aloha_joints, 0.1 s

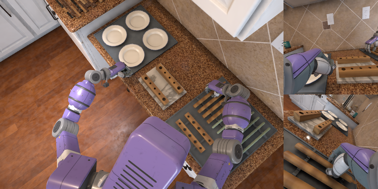R joints 82 33 -37 40 78 -68 -62, 640 -310 33, -2 -3 -100, 64 76 -4, 17, tips 15 30 124, 24 62 125, 6 62 125, -10 40 66. L joints 65 38 -32 75 91 -47 -18, 629 164 111, 7 -57 -82, -88 35 -32, 0, tips 35 -66 102, 21 -42 64, 5 -40 64, -10 -38 59. Torso joints 418. Base. Camera 192 -50 1118, 31 12 -94, 22 -98 -5
[1.141, 0.665, -0.557, 1.316, 1.586, -0.820, -0.306, 0.00, 0.035, -0.066, 0.102, 0.021, -0.042, 0.064, 0.005, -0.040, 0.064, -0.010, -0.038, 0.059, 1.439, 0.569, -0.639, 0.698, 1.358, -1.182, -1.083, 0.18, 0.015, 0.030, 0.124, 0.024, 0.062, 0.125, 0.006, 0.062, 0.125, -0.010, 0.040, 0.066, 0.418, 0.000, 0.000, 0.000]

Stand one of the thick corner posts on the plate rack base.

[1.141, 0.665, -0.557, 1.317, 1.586, -0.820, -0.306, 0.00, 0.034, -0.066, 0.101, 0.021, -0.042, 0.064, 0.005, -0.040, 0.064, -0.010, -0.037, 0.059, 1.439, 0.570, -0.639, 0.698, 1.359, -1.182, -1.083, 0.00, 0.016, 0.043, 0.121, 0.023, 0.057, 0.124, 0.006, 0.057, 0.123, -0.010, 0.040, 0.063, 0.418, 0.000, 0.000, 0.000]
